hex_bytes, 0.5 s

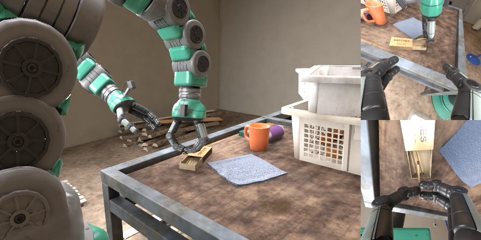R 9 285 752, -8 98 -19, 92 0 -39, 0, tips 0 -9 130, 12 5 130, -12 5 130. L -113 236 855, 69 57 -44, -47 -11 -88, 90, tips 0 54 146, 12 -53 147, -12 -53 147. Camera 336, -1 25 97, 100 3 0

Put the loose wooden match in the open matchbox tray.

83580D8AA7F68017F7FFF8008008008008008008008008008008008008008008004A5800800800800800800800800800
